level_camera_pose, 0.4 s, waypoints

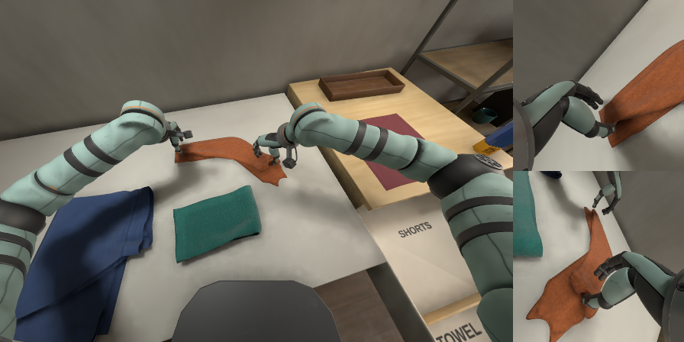R 30 430 321, 0 100 0, -82 0 58, 40, tips 13 13 104, 17 65 105, 3 65 105. L -251 425 372, 0 100 0, 26 0 -97, 40, tips 13 -13 105, 18 -66 106, 3 -66 105. Base. Head 0 42. Camera 1233, 0 84 54, 100 0 0
R507607330500600500418500558040t500500500i500500500m500500500 L437606343500600500526500403040t500500500i500500500m500500500 B500500500 E500500

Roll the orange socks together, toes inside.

R509602330500600500418500558040 L435599342500600500525500403040
